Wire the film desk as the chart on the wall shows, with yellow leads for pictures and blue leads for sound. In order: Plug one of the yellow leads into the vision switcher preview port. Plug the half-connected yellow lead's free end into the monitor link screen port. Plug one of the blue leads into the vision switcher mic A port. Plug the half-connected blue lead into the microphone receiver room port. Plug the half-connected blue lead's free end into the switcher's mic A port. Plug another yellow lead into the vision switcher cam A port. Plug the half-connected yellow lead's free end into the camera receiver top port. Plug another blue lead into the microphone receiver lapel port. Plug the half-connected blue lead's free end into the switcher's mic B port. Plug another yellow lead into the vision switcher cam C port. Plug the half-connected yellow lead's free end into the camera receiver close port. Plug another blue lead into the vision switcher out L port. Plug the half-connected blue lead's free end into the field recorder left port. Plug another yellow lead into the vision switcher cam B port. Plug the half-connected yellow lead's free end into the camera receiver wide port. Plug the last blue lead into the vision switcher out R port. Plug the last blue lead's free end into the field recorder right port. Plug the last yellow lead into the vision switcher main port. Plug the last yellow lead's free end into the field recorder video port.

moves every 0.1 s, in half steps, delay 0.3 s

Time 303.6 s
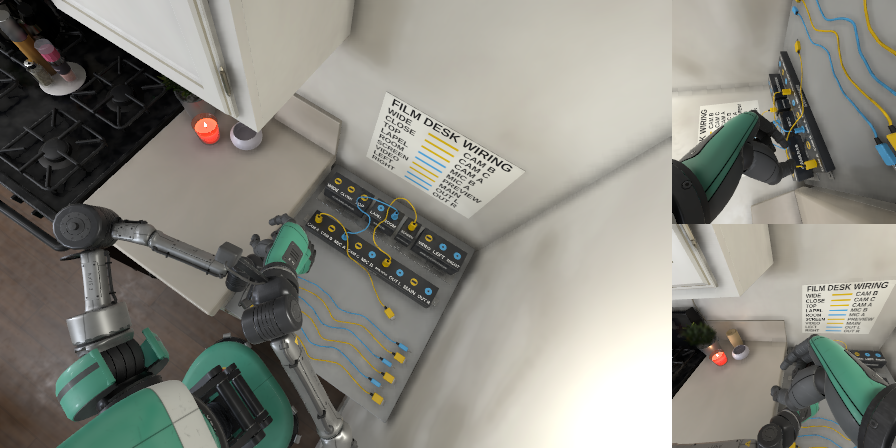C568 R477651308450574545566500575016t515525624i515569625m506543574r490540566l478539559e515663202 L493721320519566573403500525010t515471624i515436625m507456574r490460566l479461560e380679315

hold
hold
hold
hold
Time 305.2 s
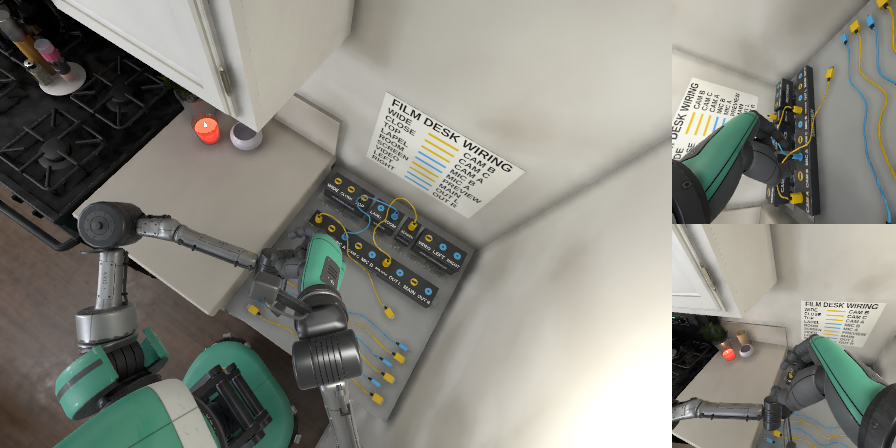C568 R489630293445574537556500583016t515525624i515569625m506543574r490540566l478539559e514657197 L509717311514589544401513506012t515472624i515435625m507456574r490460566l479461560e398671315

L558512473464486493500
L559516471464486493500t500501500i500499500e551514492
L556522473464484493500i500499500e547512490
L555524472466484493500t500501500i500499500
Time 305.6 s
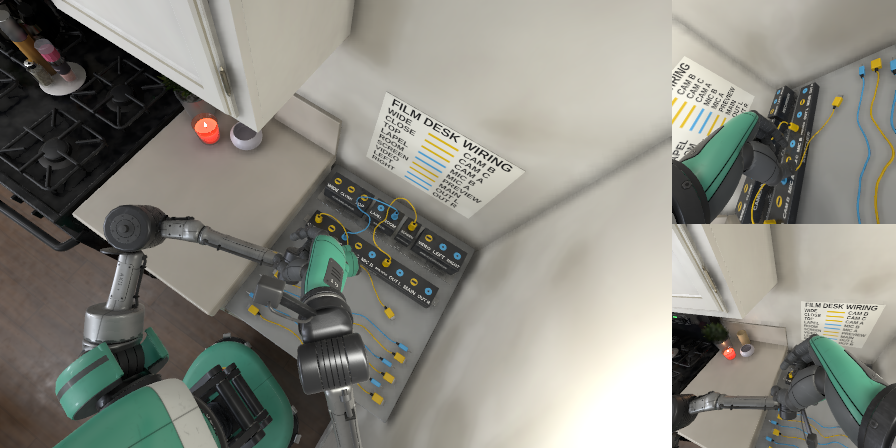C568 R490629292444575537555500584016t515525624i515569625m506543574r490540566l478539559e514657197 L522718305515597521402517491012t515472624i515434625m506456574r490460566l479461560e410672313

L552532476466486493500
L552534476464486493500i500499500
L548540478464484493500
L544542480466484493500t500501500i500499500
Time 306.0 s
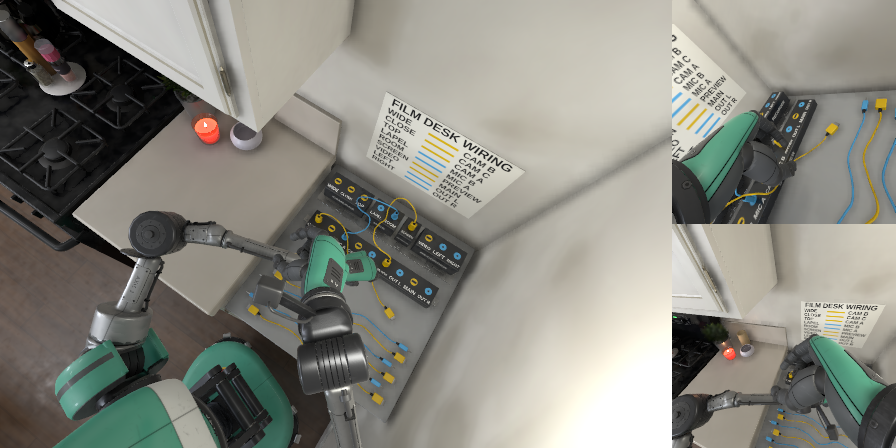C568 R490629292444575537555500584016t515525624i515569625m506543574r490540566l478539559e514657197 L536723297519598494405517474014t515473624i515433625m507456574r490460566l479461560e421676312

L536542483466486493500
L529542486464486493500
L523540490464484493500
L517538493466484493500e504532502
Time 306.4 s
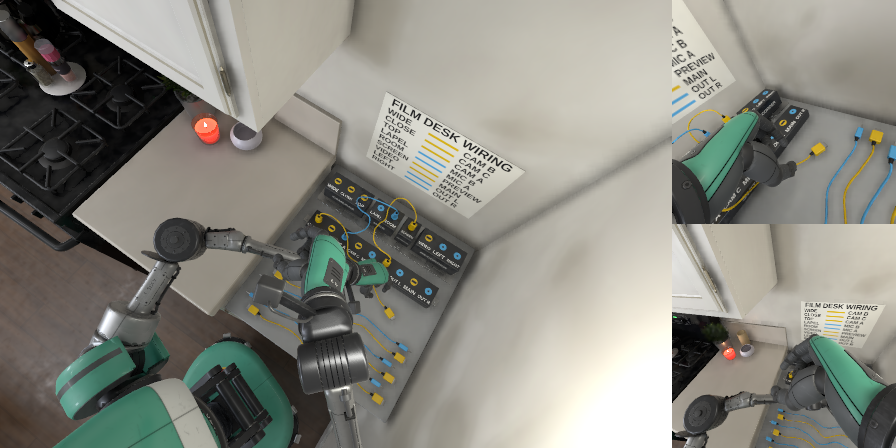C568 R490629292444575537555500584016t515525624i515569625m506543574r490540566l478539559e514657197 L547731292525593472409512460015t515474624i515432625m507456574r490460566l479461560e429683311

L510532497470488495500e502526502
L506526497476490496500
L504518498486494497500
L502512498494496498500
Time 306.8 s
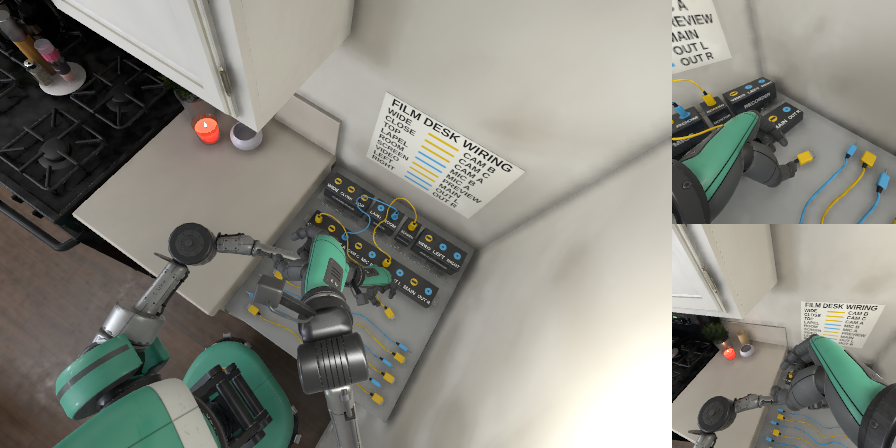C568 R490629292444575537555500584016t515525624i515569625m506543574r490540566l478539559e514657197 L553738289532583454414506450016t515475624i515432625m507456574r490460566l479461560e432692311

hold
L500500498500500500500
L500500500
hold
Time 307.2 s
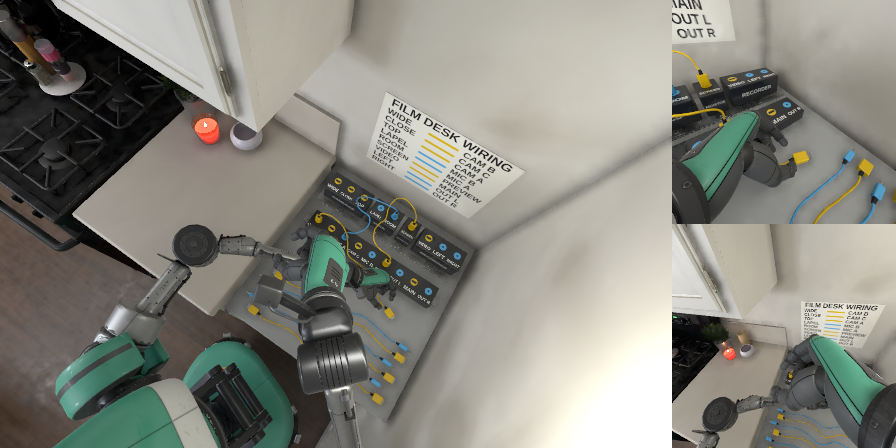C568 R490629292444575537555500584016t515525624i515569625m506543574r490540566l478539559e514657197 L554743288538574445417500444016t515475624i515432625m507456574r490460566l479461560e432695311

hold
hold
L503504492
L509510487
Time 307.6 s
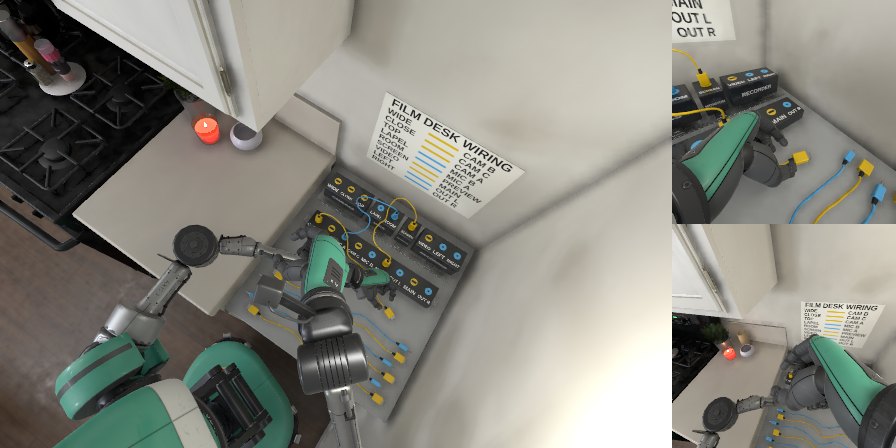C568 R490629292444574537555500584016t515525624i515569625m506543574r490540566l478539559e514657197 L555743288538574445417500444016t515475624i515432625m507456574r490460566l479461560e432696311

L511518483
L512524481
L509526485
L507526491
L502520494
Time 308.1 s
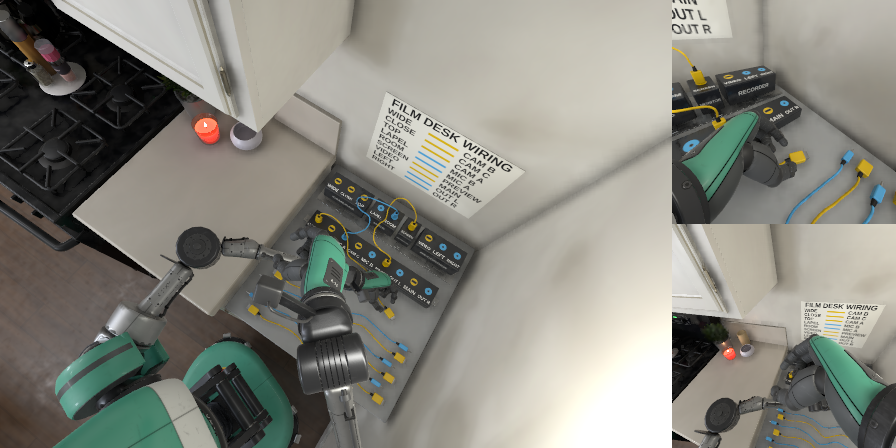C568 R490629292444575537555500584016t515525624i515569625m506543574r490540566l478539559e514657197 L556746286537574445417500444016t515475624i515432625m507456574r490460566l479461560e434696310

L500514498
hold
L500504498
hold
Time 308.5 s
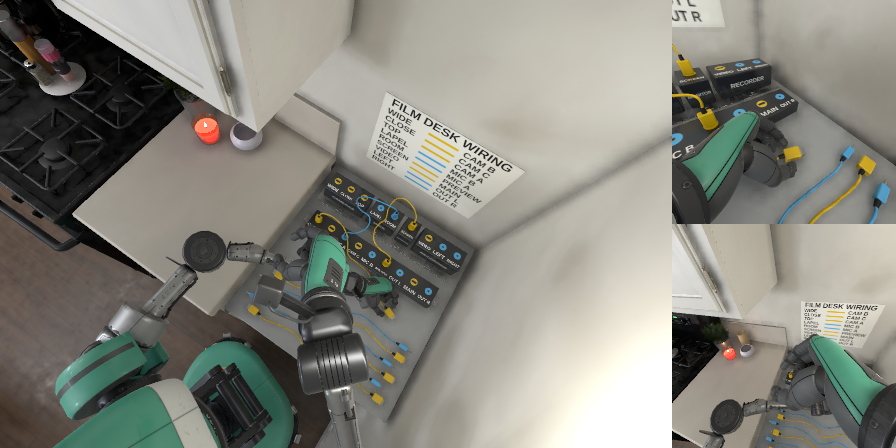C568 R490629292444575537555500584016t515525624i515569625m506543574r490540566l478539559e514657197 L558751284537574445417500444016t515475624i515432625m507456574r490460566l479461560e437699308

Lt499496500i500505500
hold
Lt499495500i500505500
Lt499496500i500505500
Lt499496500i500506500
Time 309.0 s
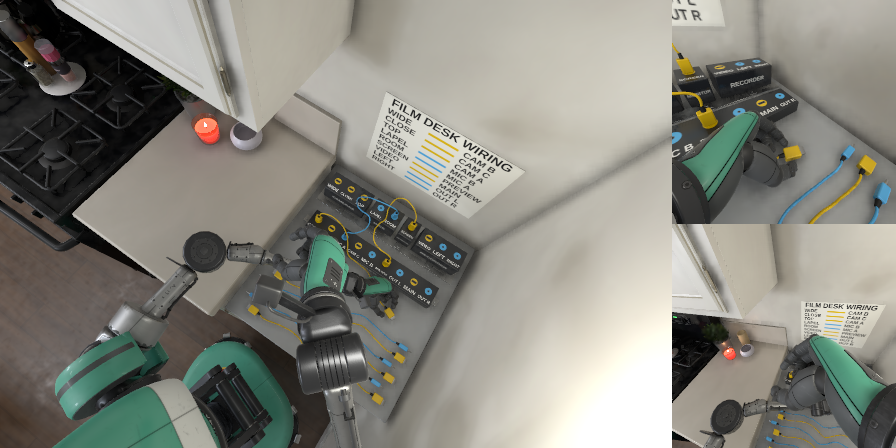C568 R490629292444575537555500584016t515525624i515569625m506543574r490540566l478539559e514657197 L558751283538574445417500444015t516474624i515433626m507456574r490460566l479461560e437699308

Lt499498500i500502500
Lt500489497i502512496m500500499r500499499l500500499
Lt502477491i504523490m500500497r500500497l501500497
Lt503468486i506531485
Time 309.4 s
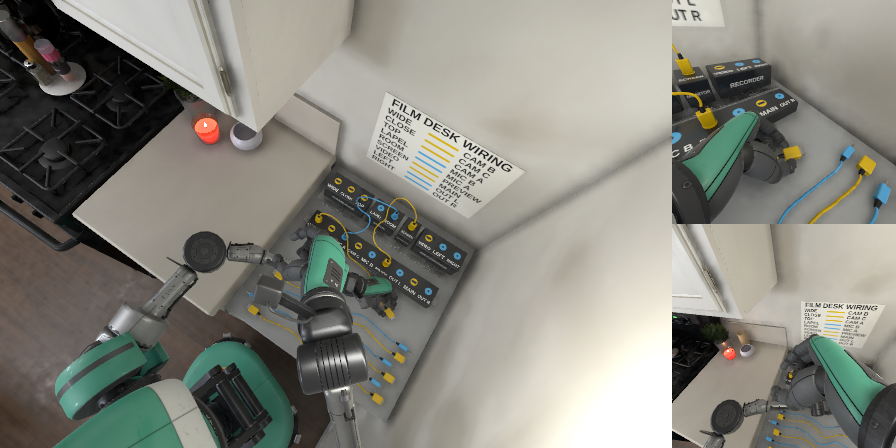C568 R490629292444575537555500584016t515525624i515569625m506543574r490540566l478539559e514657197 L558751283538574445417500444008t516470625i516438626m507456574r490460566l479461560e437699308

Lt502469486i505529485m500500497r500500497l501499497
L500500500t502469486i505530485m500500497r500500497l501500497
L500494502m500500497r500500497l501500498
L500484502m500500497r500500497l500500498
L500474500t502476491i504524490m500500497r500500497l500500498
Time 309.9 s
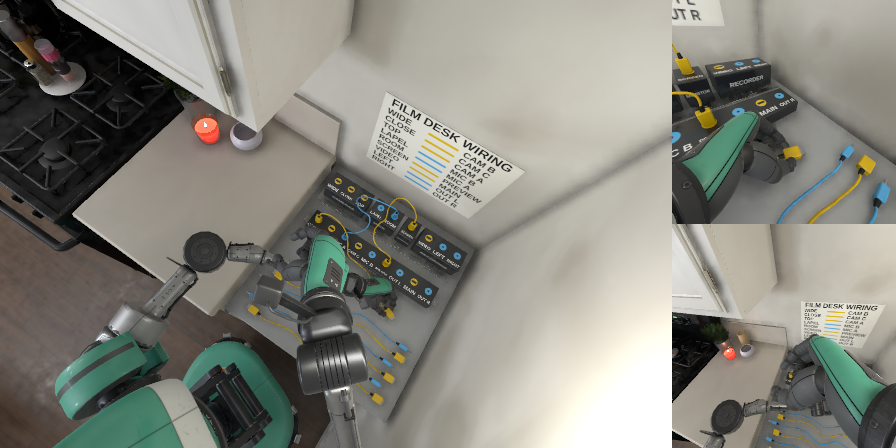C568 R490629292444575537555500584016t515525624i515569625m506543574r490540566l478539559e514657197 L558751283538574445417500444005t516468624i516440625m507456571r490460563l479461557e437699308

L498474498t501484495i502516494m500500497l500500498
L498478498t500486496i502514495m500500497r499499498l500499498
L500486500m500500497e502488498
Lm500499498
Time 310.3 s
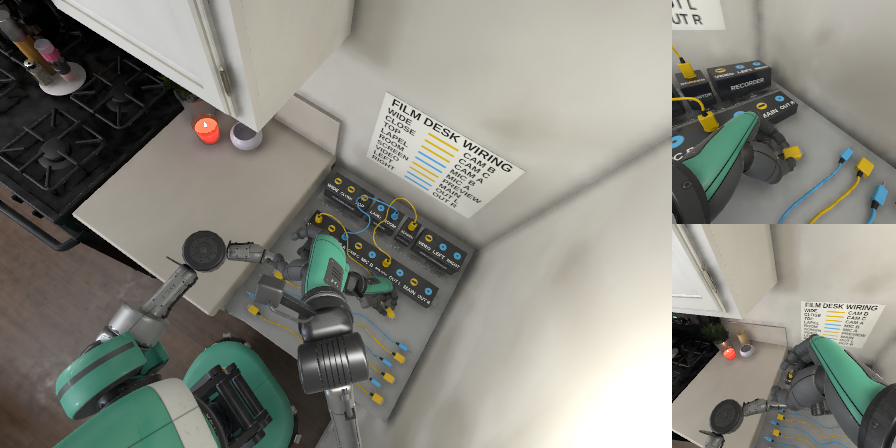C568 R490629292444574537555500584016t515525624i515569625m506543574r490540566l478539559e514657197 L558749284538574445417500444006t516468624i516440625m507456567r491460559l479461554e436698309

L500496500t501485495r500499499l500499499
L498500500
hold
L500494502502502500500r500498499l500499499
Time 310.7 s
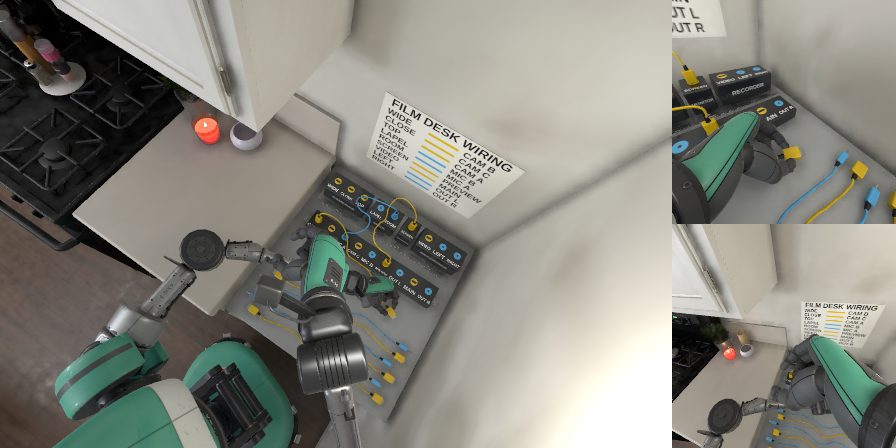C568 R490629292444574537555500584016t515525624i515569625m506543574r490540566l478539559e514657197 L558745283538574445417500444007t515469624i515440625m507455563r490459557l479460552e436696308

L500482504508506501500
L499466512518510500500
L496452520526514500500
L493444532530518501500
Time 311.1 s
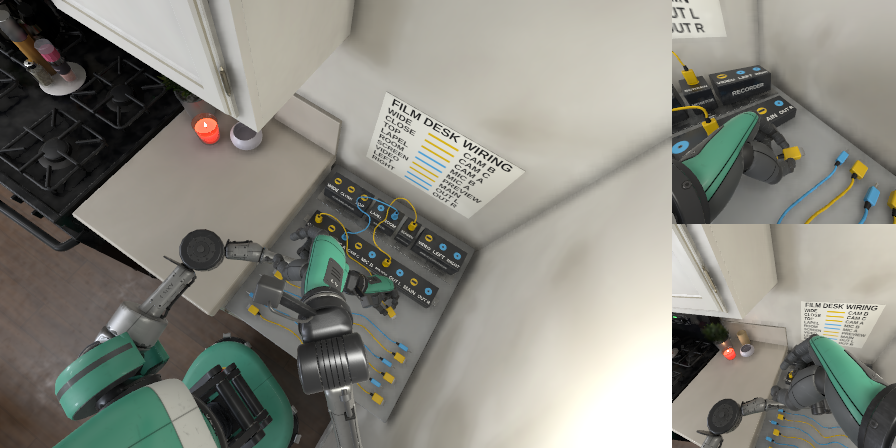C568 R490629292444574537555500584016t515525624i515569625m506543574r490540566l478539559e514657197 L558745284537575445417500444007t515469624i515439625m507455563r490458556l478459551e436696309

L492440542532518499500
L492440549532518499500
L489446553532520501500
L487452559534520501500e492480501
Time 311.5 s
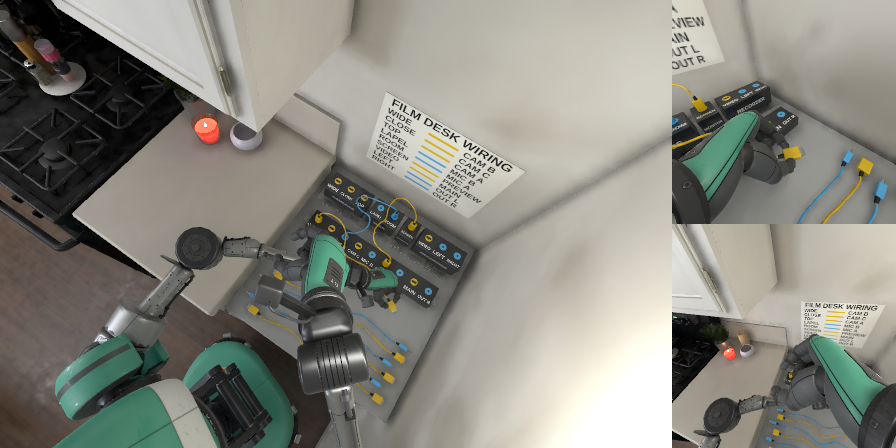C568 R490629292444574537555500584016t515525624i515569625m506543574r490540566l478539559e514657197 L557737288532583455412509453007t515469624i515439625m507455563r490457556l478458550e435692309

L487456563534518499500t502485496e494480501
L486460565532518499500
L486464567532518499500
L486472569532518501500
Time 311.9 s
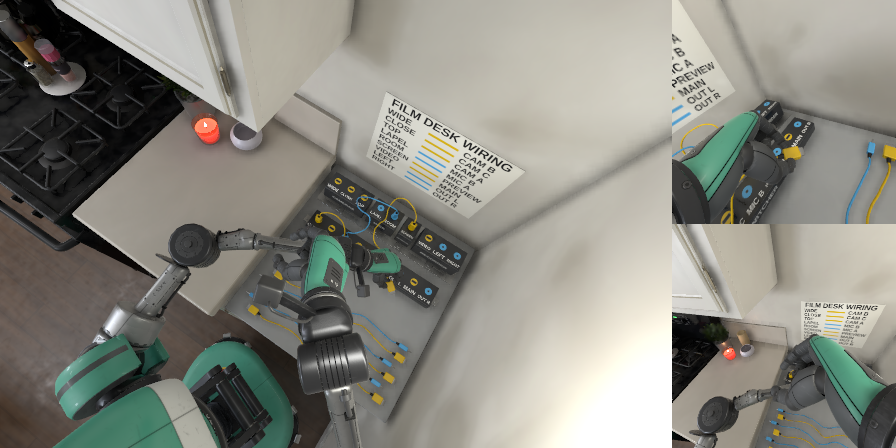C568 R490629292444574537555500584016t515525624i515569625m506543574r490540566l478539559e514657197 L554726300527592472407518469007t515469624i515439625m507455563r490457556l478458550e433688309

L486474569534518501500
L486478569534520499500
L484480571532520499500
L484486573532518499500t502483494i503516494
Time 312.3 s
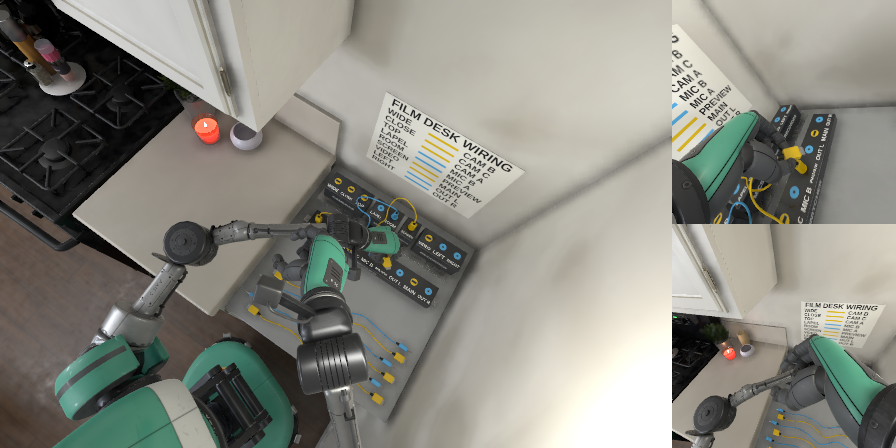C568 R490629292444575537555500584016t515525624i515569625m506543574r490540566l478539559e514657197 L551718315525596491404524487007t516469624i515439625m507455563r490457556l478458550e432687310

L484490573534518499500t502485495i503514495e500500502
L484496573534518501500t502483495i503516495
L484498573532518501500t501485496i502515495
L484504571532518499500
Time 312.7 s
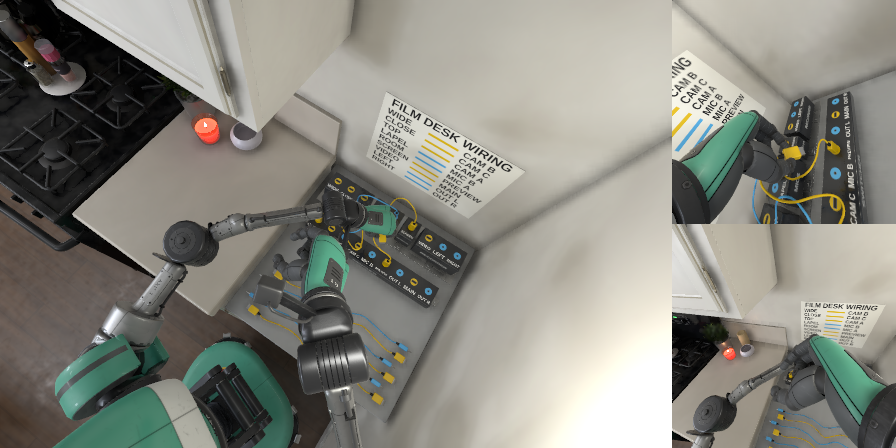C568 R490629292444574537555500584016t515525624i515569625m506543574r490540566l478539559e514657197 L548714331526596511403525506007t516469624i516440625m507455563r490457556l478458550e432688310

L484510569534518499500
L484516565534518499500
L487522557534518501500
L488526547534518501500
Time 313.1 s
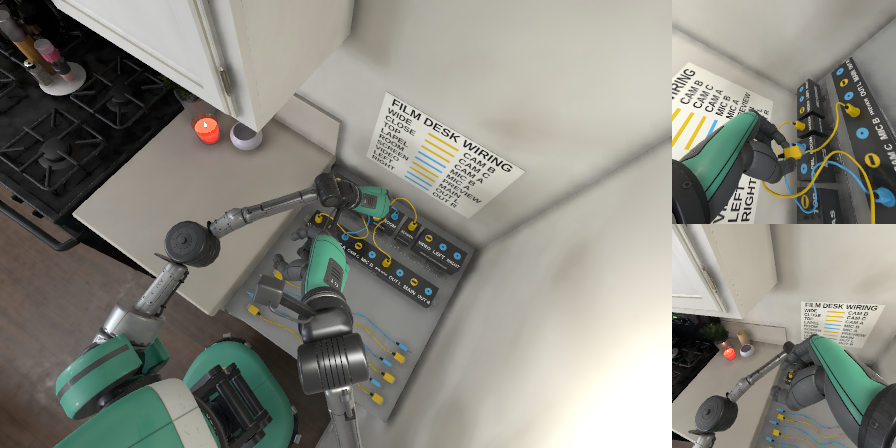C568 R490629292444574537555500584016t515525624i515569625m506543574r490540566l478539559e514657197 L545714345527592528405522522007t516469624i516439626m507455563r490457556l478458550e432689310

L489528537534520499500
L491530529532518499500
L494532522528516500500e487514507
L495530514522514500500
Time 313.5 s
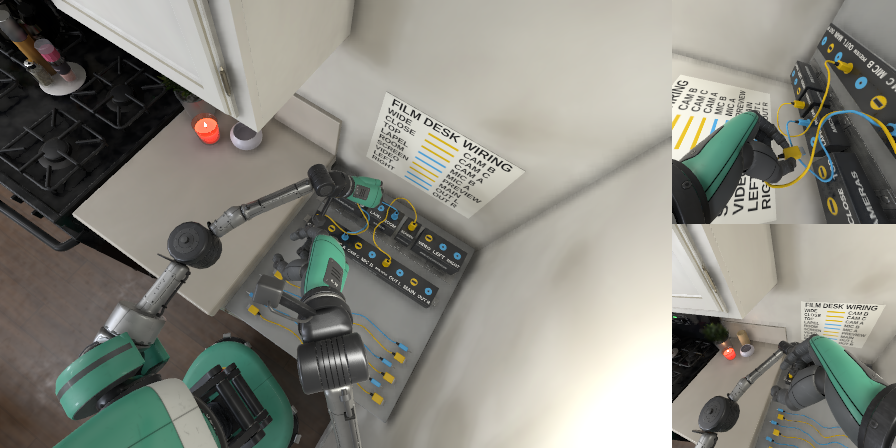C568 R490629292444575537555500584016t515525624i515569625m506543574r490540566l478539559e514657197 L542718360533581548410513541007t516469624i516439626m507455563r490457556l478458550e432693311

L495524510516510499500
L498520506
L500514502
L500508500500500500500
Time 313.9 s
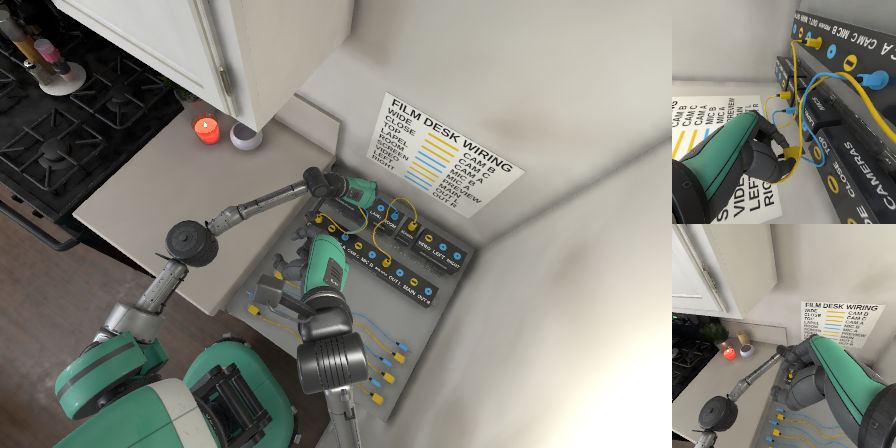C568 R490629292444575537555500584016t515525624i515569625m506543574r490540566l478539559e514657197 L541724365539571558415504552007t516469624i516439626m507455563r490457556l478458550e429697313

hold
hold
hold
hold
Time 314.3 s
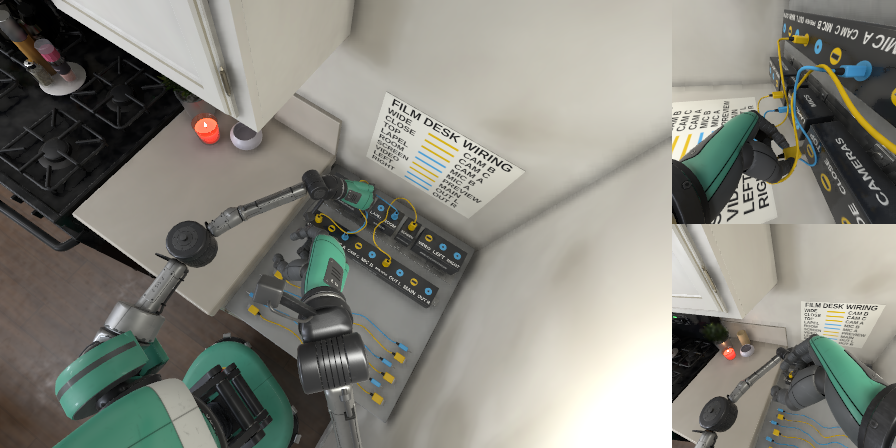C568 R490629292444574537555500584016t515525624i515569625m506543574r490540566l478539559e514657197 L540728367541568561416501555007t516469624i516439626m507455563r490457556l478458550e428699313

hold
L496504500497502494500
L494508499495502488500
L494510501497500490500t500483495i502518494
L498506500t500485495i502516494
L500506498
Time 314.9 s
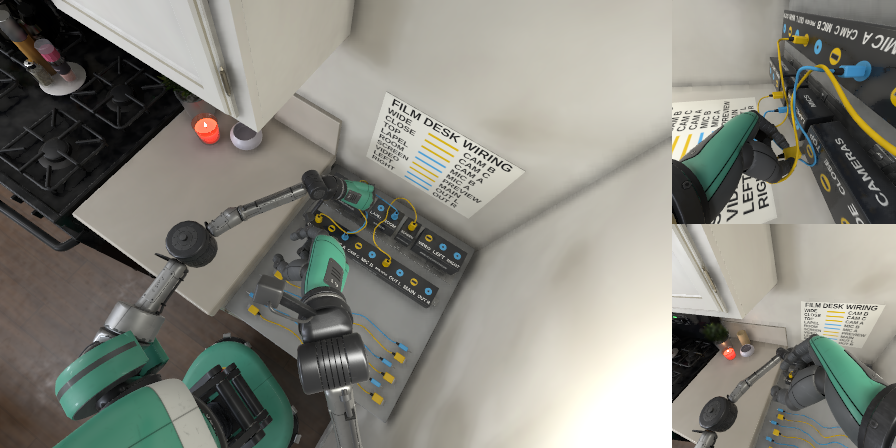C568 R490629292444574537555500584016t515525624i515569625m506543574r490540566l478539559e514657197 L540728366542568560417503555007t516469624i516439626m507455563r490457556l478458550e428700314

L500504498t501484495i503517494
L498502500
L498502502
L496500504
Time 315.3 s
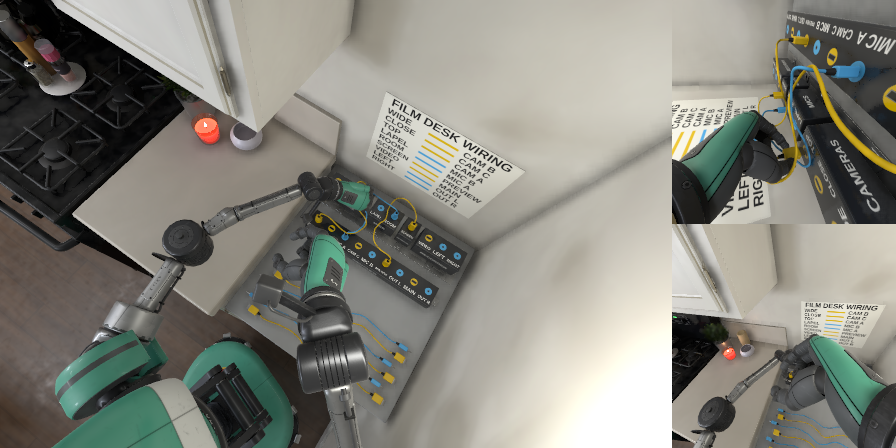C568 R490629292444575537555500584016t515525624i515569625m506543574r490540566l478539559e514657197 L540730367545567559417508555007t516469624i515439626m507455563r490457556l478458550e425702315

hold
L498500500502500502500
L500502500504500504500
L502502498503500506500
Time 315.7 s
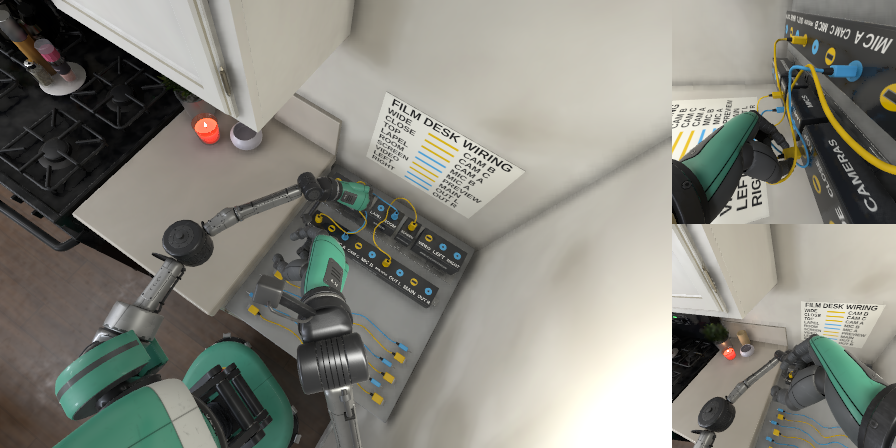C568 R490629292444575537555500584016t515525624i515569625m506543574r490540566l478539559e514657197 L539730367546567559417508555007t516469624i516439626m507455563r490457556l478458550e425702315

L502502498503500508500
L502504498503500506500
L500506500504500504500
Lt502482495i503518494
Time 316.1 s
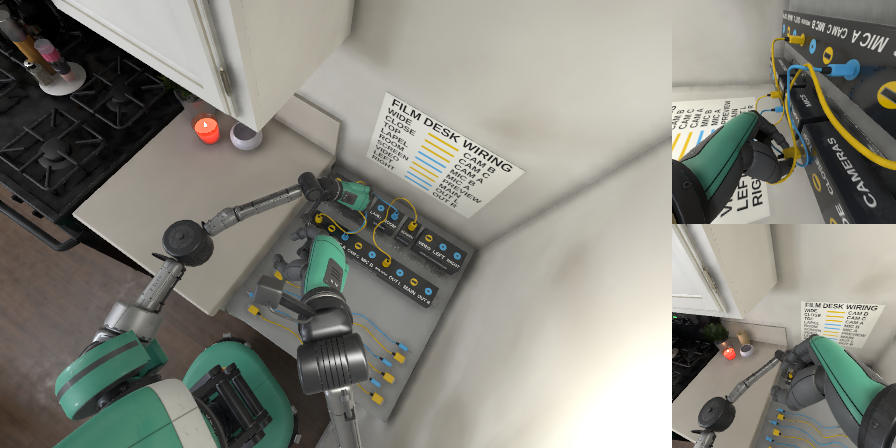C568 R490629292444575537555500584016t515525624i515569625m506543574r490540566l478539559e514657197 L539730367544567560417505555007t516469624i516439626m507455563r490457556l478458550e425702315

Lt502479493i504521492
Lt502476491i504524490
Lt503474490i504528488
Lt504471488i501530485
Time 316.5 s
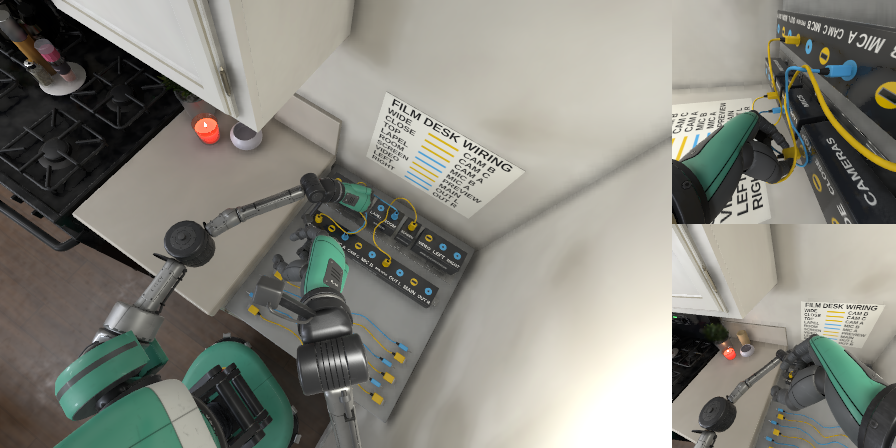C568 R490629292444574537555500584016t515525624i515569625m506543574r490540566l478539559e514657197 L539731367542567562417501555007t515469624i516439626m507455563r490457556l478458550e426701314

Lt508470487i499532484
Lt508476491i502526488m500500499
Lt507480494i502521492
Lt507485496i502517494
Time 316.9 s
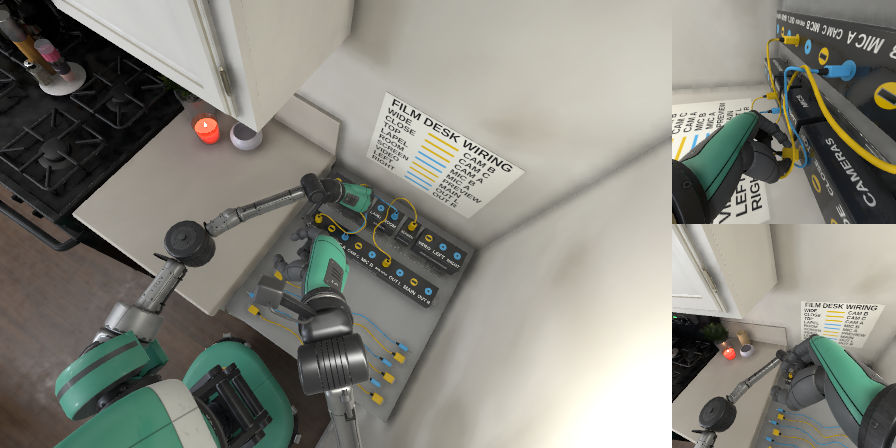C568 R490629292444574537555500584016t515525624i515569625m506543574r490540566l478539559e514657197 L539731367542567561417501556004t509467623i518440626m507455563r490457556l478458550e427701314

hold
Lt506483495
L500498500t506480494i503520493
L500494500
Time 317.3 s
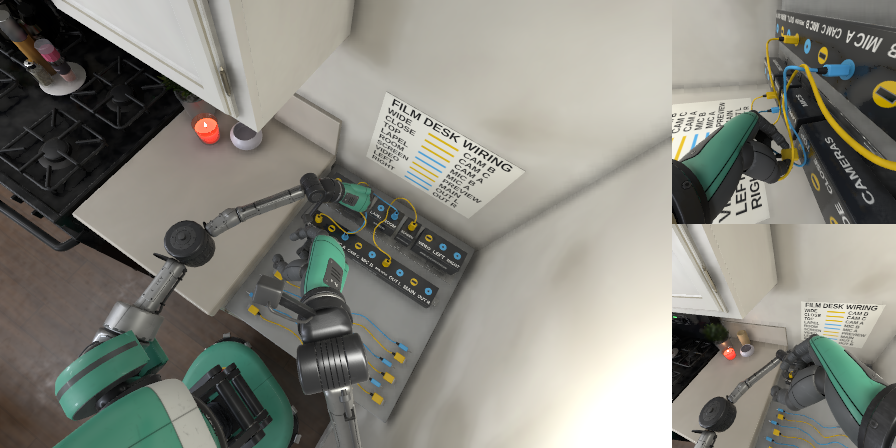C568 R490629292444575537555500584016t515525624i515569625m506543574r490540566l478539559e514657197 L539731367541567562417501555006t510468624i515440626m507455562r490457556l478458550e426701314

L500490500t506483495i502517494
L500490500t505483495i501518494
hold
hold
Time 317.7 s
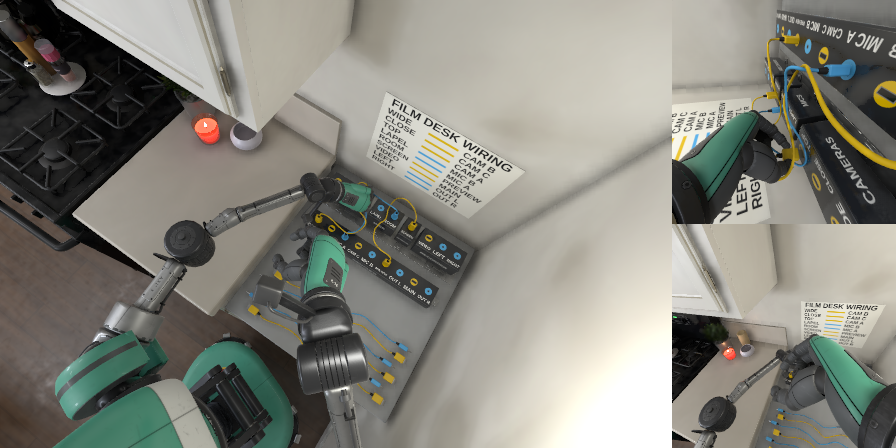C568 R490629292444575537555500584016t515525624i515569625m506543574r490540566l478539559e514657197 L539731367541567562417501555006t511468624i517440626m507455562r490457556l478458550e426701314

L500498500
hold
hold
L500498498490494499500
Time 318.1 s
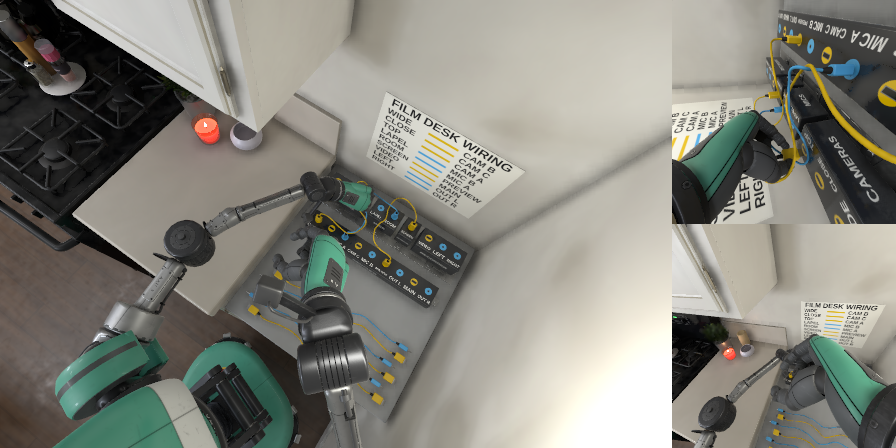C568 R490629292444574537555500584016t515525624i515569625m506543574r490540566l478539559e514657197 L539730367542567562417501555007t513469625i515439626m507455562r490457556l478458550e426700314

L502496496482490500500
L502498496486492501500
hold
L500500500498500500500
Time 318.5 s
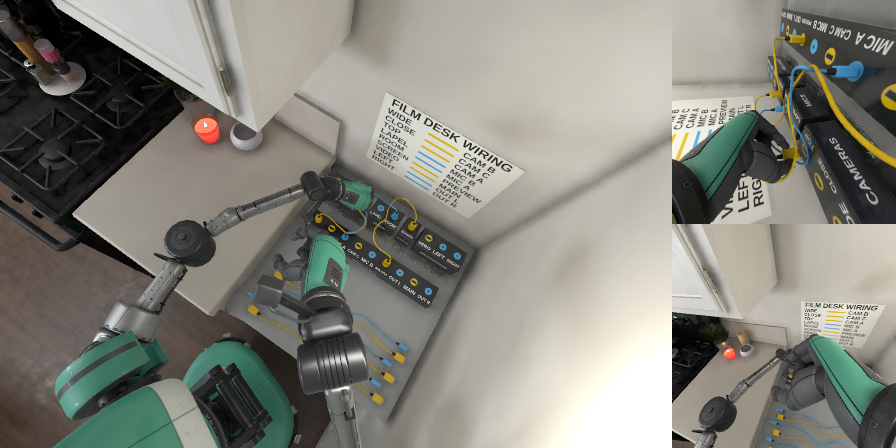C568 R490629292444575537555500584016t515525624i515569625m506543574r490540566l478539559e514657197 L539730367541568560416502554007t513469625i515439626m507455562r490457556l478458550e427700314

hold
L498500500
hold
hold
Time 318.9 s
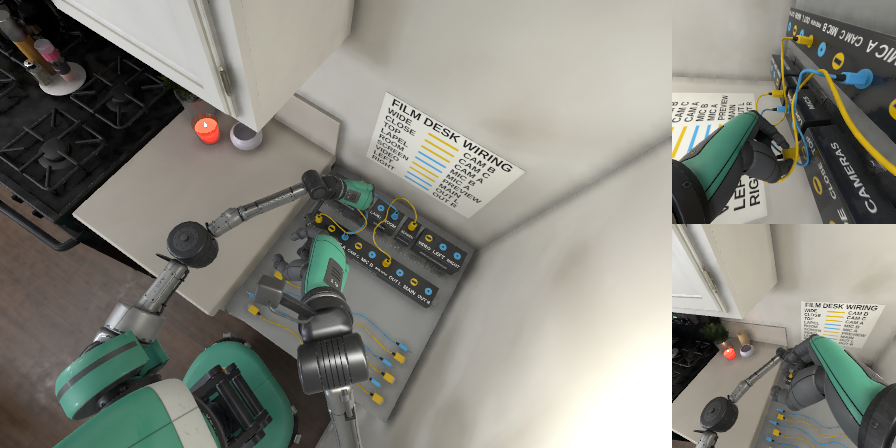C568 R490629292444575537555500584016t515525624i515569625m506543574r490540566l478539559e514657197 L540730366539573557414506551007t513469625i515439626m507455562r490457556l478458550e429700313

hold
L500500500496502496500
L500502500495502492500
L498506500
L498504500498500496500
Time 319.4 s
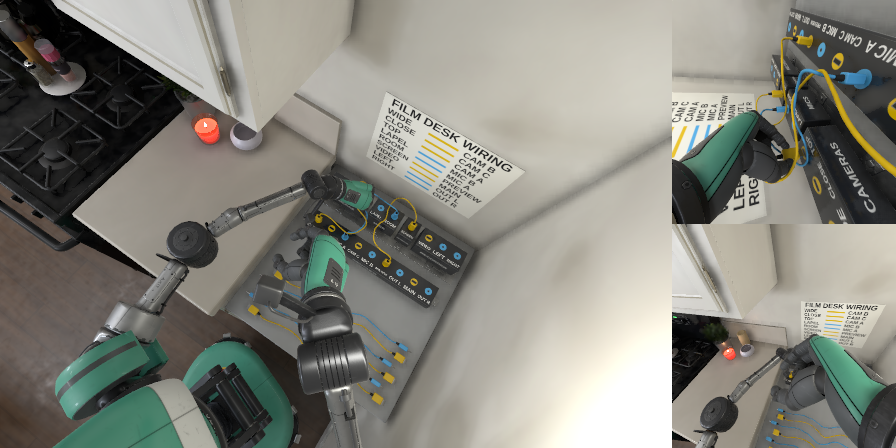C568 R490629292444575537555500584016t515525624i515569625m506543574r490540566l478539559e514657197 L539730366539573557414506551007t513469625i515439626m507455562r490457556l478458550e428700313

L498502500
L498502500
L498502502
L496502502
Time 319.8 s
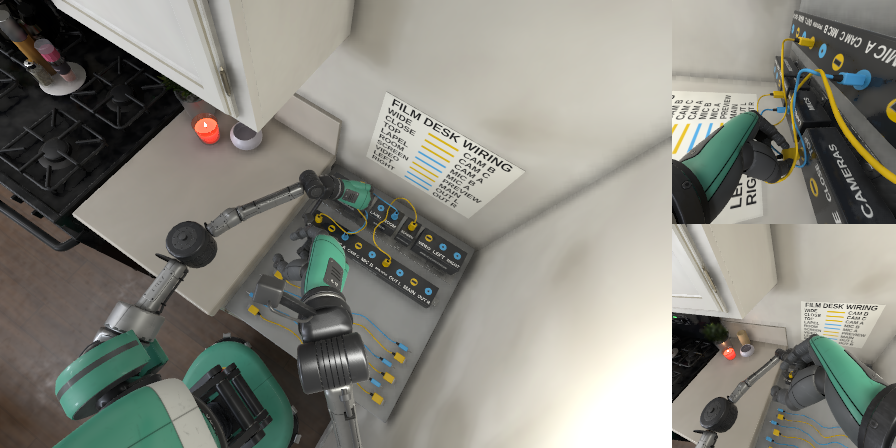C568 R490629292444575537555500584016t515525624i515569625m506543574r490540566l478539559e514657197 L539731366542572555415511552007t513469625i515439626m507455562r490457556l478458550e427702314

L498502502502500504500
L500502500503500506500t503480494i503520492m500500501
L502504500503500506500t503477493i504523491
L502504498503500506500t504474491i505526489
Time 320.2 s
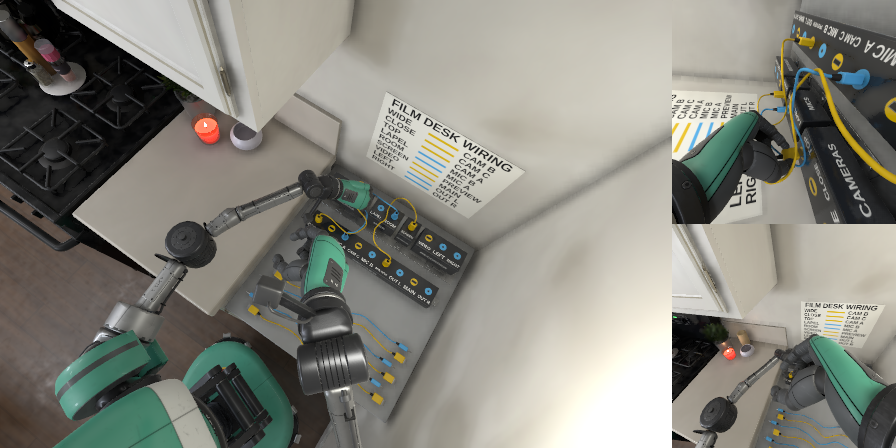C568 R490629292444574537555500584016t515525624i515569625m506543574r490540566l478539559e514657197 L539731366543572554415511552007t513469625i515439626m507455562r490457556l478458550e427702314

L502506500503500506500t505471489i506529487
Lt505468487i506532485
L500506502502500502500t506465485i507535483
hold
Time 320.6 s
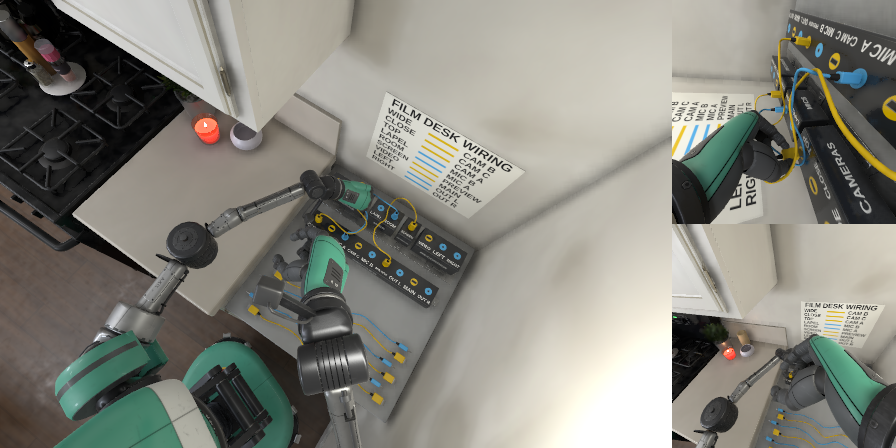C568 R490629292444574537555500584016t515525624i515569625m506543574r490540566l478539559e514657197 L539731366540573556415506552006t513468625i515440626m507455563r490457556l478458550e428701313

hold
Li507535482
hold
hold
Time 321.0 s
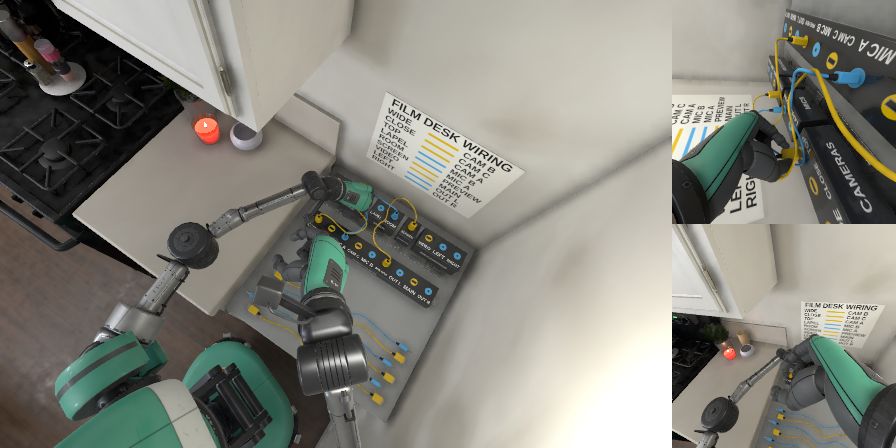C568 R490629292444574537555500584016t515525624i515569625m506543574r490540566l478539559e514657197 L539731366539572557415504552005t512468625i516440626m507455563r490457556l478458550e429701313

L498508504500496502500
L496510506
L495512508500502500500
R500500502 L495512508500506500500
L495514508500494502500e498496502
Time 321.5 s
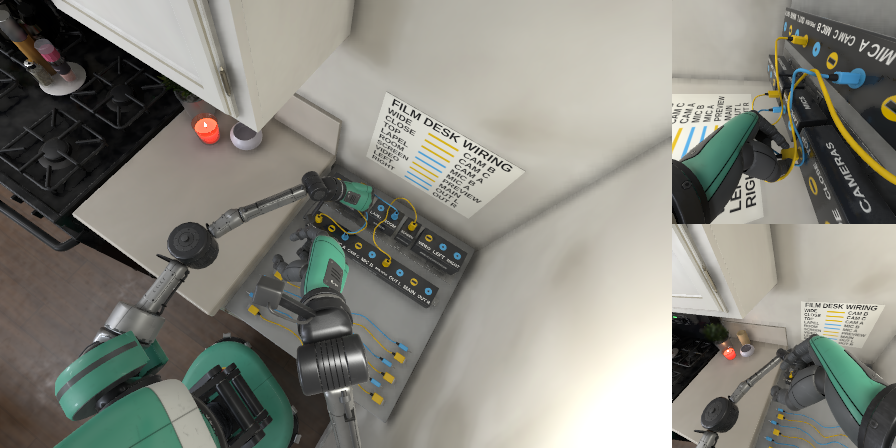C568 R490629292444574537555500584016t515525624i515569625m506543574r490540566l478539559e514657197 L539731366538572558414504551005t511468625i515440626m507455563r490457556l478458550e429701313

L497518508498484502500e494488503
L495518508500490502500e496496504
L495518510500502502500
L495518512500506502500
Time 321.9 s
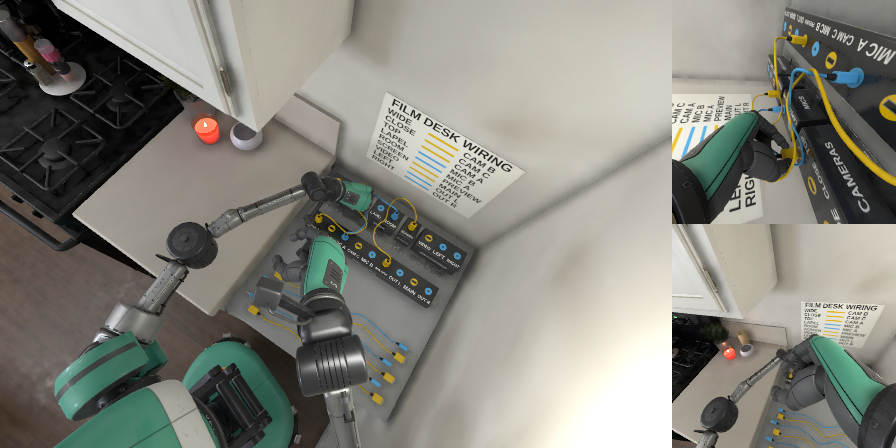C568 R490629291444574537555500584016t515525624i515569625m506543574r490540566l478539559e514657197 L539732366538572558414504552005t511467624i515439626m507455563r490457556l478458550e428701313

L495518510
hold
hold
hold
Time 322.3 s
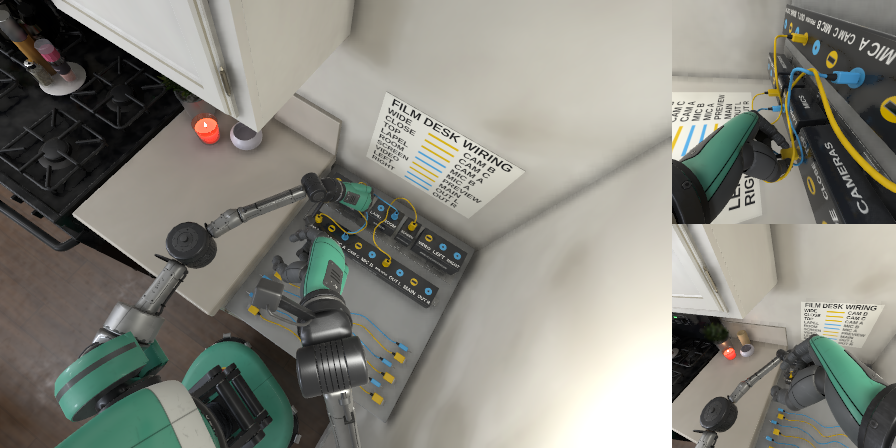C568 R490629291444574537555500584016t515525624i515569625m506543574r490540566l478539559e514657197 L539732366538572558414505550005t511467624i515439626m507455563r490457556l478458550e428700313

L495512508
L498508506
L500504504t506475490i505527488m500500502r500501502l500501501
L500500502t505492497i502509496m500501503r500502506l501501503
L500494502502502502500t504504500i500496499m499501509l501502507
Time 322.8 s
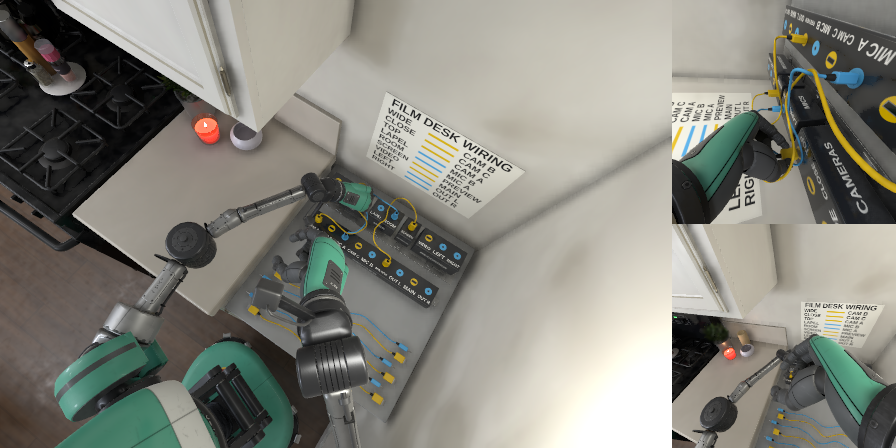C568 R490629291444574537555500584016t515525624i515569625m506543574r490540566l478539559e514657197 L539732366538572558414505550005t511467624i515439626m507455563r490457556l478458550e428700314

L500488502506504501500t503506500i499494499r500501507l500501505
L500482502508504497500t502506500r500501505
L500480502508506497500m500500503l500500502
L500482500508506499500t500501500
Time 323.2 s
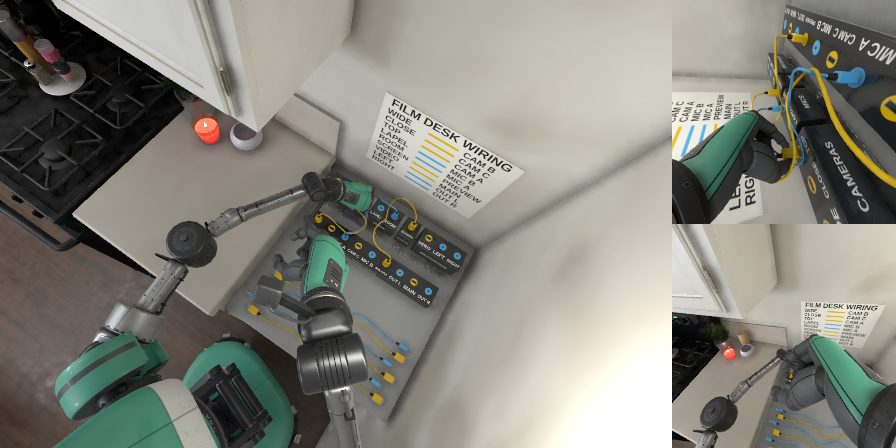C568 R490629292444574537555500584016t515525624i515569625m506543574r490540566l478539559e514657197 L539732367537572558414504551007t514469624i516437626m507456567r490459561l479460554e428700313

L502486500508506499500
L500492500i500501500m500500501l500500501
hold
hold
